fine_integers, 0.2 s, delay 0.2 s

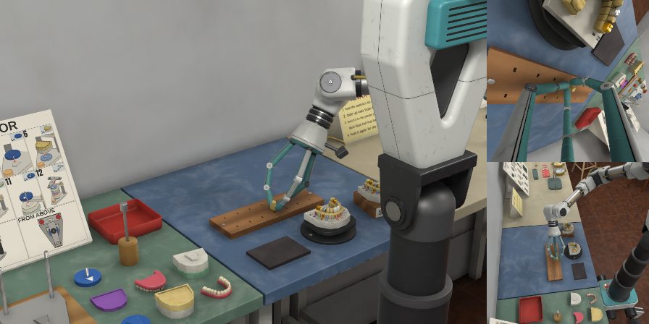R 501 -92 34, -5 58 -81, -1 81 59, 5, tips 0 -2 198, 11 5 199, -12 5 199. Base. Camera -753 878 869, 74 -52 -42, -58 -82 -1
50089,-9234,3381,381,-29500,-9526,522,0,-235,19835,1105,465,19939,-1169,495,19890,0,0,0

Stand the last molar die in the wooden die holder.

50087,-9377,3166,387,-29502,-9532,0,0,-182,19823,-497,320,19436,303,256,19395,9,-15,0
